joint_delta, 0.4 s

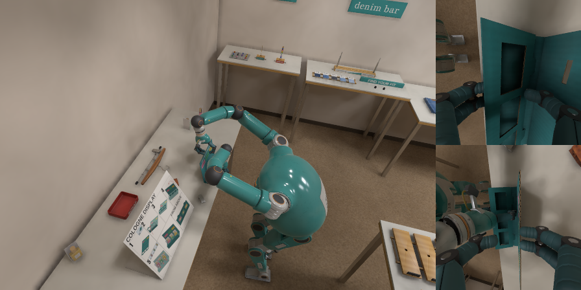R joints 135 52 -84 76 -54 105 -118, 499 -97 169, -28 2 -96, 96 -7 -28, 31, tips 0 -24 129, 12 24 132, -12 24 132. L joints 135 30 -93 103 -85 73 97, 430 -85 11, 20 -1 -98, 98 -7 20, 46, tips 0 33 133, 12 -30 131, -12 -30 131. Torso joints 374. Base. Camera 247 1064 1307, 12 -73 -67, -98 -21 6

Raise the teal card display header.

R508533503593457446539507t500500500i500506504m500507504 L535506494558446504573504t500502502i500498506m500498505 B500500500
